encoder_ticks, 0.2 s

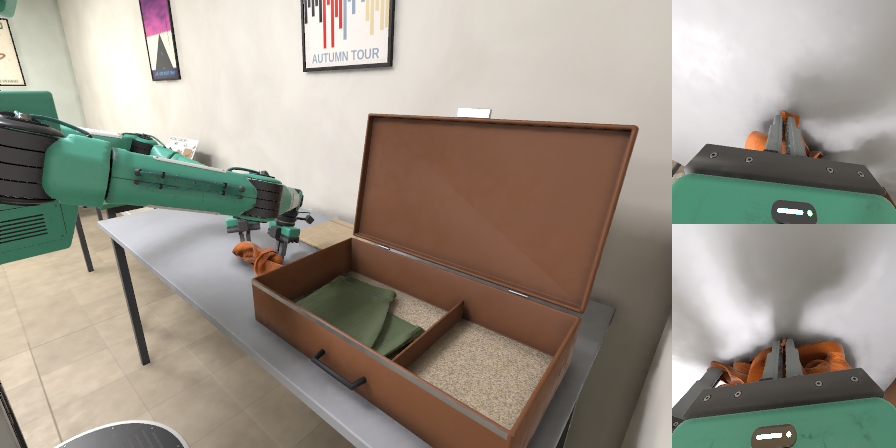R joints 72 10 -93 52 -89 84 42, 664 -56 816, -26 3 -96, 0 -100 -3, 6. L joints 77 24 -103 78 -88 62 111, 622 74 819, -8 -20 -98, 85 -52 4, 6. Torso joints 690. Base. Camera 29 -970 1345, 66 67 -35, 71 -71 -1
2865,2159,988,2645,1035,3002,2526,6,2920,2322,872,2941,1048,2759,3313,6,690,0,0,2048

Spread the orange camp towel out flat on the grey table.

2882,2179,990,2692,1036,3013,2554,7,2941,2334,873,2966,1048,2779,3304,7,690,0,0,2048
